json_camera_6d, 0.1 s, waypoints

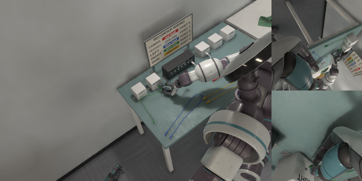R 196 -25 1896, -82 -14 55, 22 81 55, 0, tips 24 45 153, 24 69 155, 9 56 78. L -95 430 1412, 43 -90 5, -37 -22 -90, 11, tips 21 -36 153, 23 -80 155, 9 -54 93. Base. Camera 1560, -19 -59 -79
{"right": {"position": [0.196, -0.025, 1.896], "rotation": [0.521, -0.572, 0.634, 0.220, 0.808, 0.547], "gripper": 0.000, "thumb": [0.024, 0.045, 0.153], "index": [0.024, 0.069, 0.155], "middle": [0.009, 0.056, 0.078]}, "left": {"position": [-0.095, 0.430, 1.412], "rotation": [-0.826, -0.368, 0.427, -0.367, -0.223, -0.903], "gripper": 0.011, "thumb": [0.021, -0.036, 0.153], "index": [0.023, -0.080, 0.155], "middle": [0.009, -0.054, 0.093]}, "base": [0.000, 0.000, 0.000]}

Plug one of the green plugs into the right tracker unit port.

{"right": {"position": [0.195, -0.023, 1.892], "rotation": [0.576, -0.593, 0.563, 0.243, 0.782, 0.574], "gripper": 0.000, "thumb": [0.025, 0.053, 0.151], "index": [0.025, 0.061, 0.152], "middle": [0.009, 0.056, 0.078]}, "left": {"position": [-0.095, 0.431, 1.411], "rotation": [-0.829, -0.365, 0.424, -0.368, -0.215, -0.905], "gripper": 0.011, "thumb": [0.021, -0.036, 0.153], "index": [0.023, -0.080, 0.155], "middle": [0.009, -0.054, 0.092]}, "base": [0.000, 0.000, 0.000]}
